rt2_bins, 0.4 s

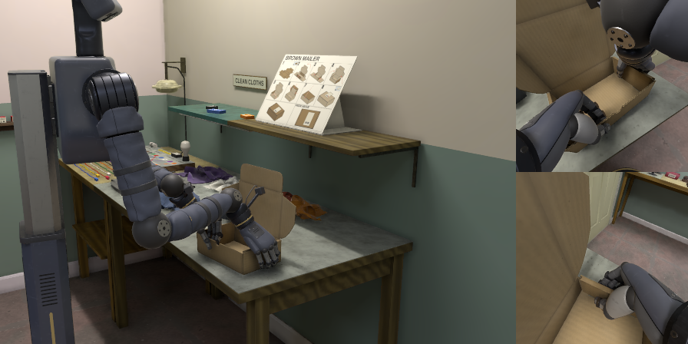R 507 -171 22, 32 28 -91, 34 -93 -17, 4, tips 15 38 123, 22 56 124, 5 57 124, -12 58 121, -27 57 109. L 363 -58 47, -6 -40 -91, -100 -2 7, 0, tips 17 -39 124, 19 -52 124, 5 -50 125, -12 -46 121, -28 -50 110. Base. Camera -126 -1492 651, 40 89 -24, 91 -41 0

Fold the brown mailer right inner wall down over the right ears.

0 130 127 129 115 121 134 241 124 103 141 130 142 134 128 135 130 128 129 128 128 129 128 128 128 128 128 128 128 255 128 128 128 128 128 128 128 128 128 128 128 128 128 128 128 128 128 128
